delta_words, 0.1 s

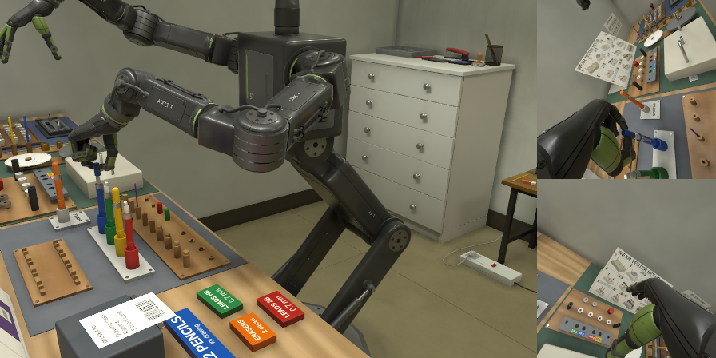R -579 150 1231, 0 100 0, -90 0 -44, 96, tips 15 -12 123, 21 106 124, 4 106 125, -13 107 122, -28 104 102. L -369 360 986, -11 99 -9, 93 7 -35, 2, tips 18 -34 106, 18 -57 108, 6 -44 68, -10 -41 61, -21 -40 55. Base. Camera 505, 0 36 93, 100 0 0

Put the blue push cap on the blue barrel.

R right 0 tipaway 0 L right 1 down 2 near 2 close 2t500498499i501502499r500500500l501500500 B500500500
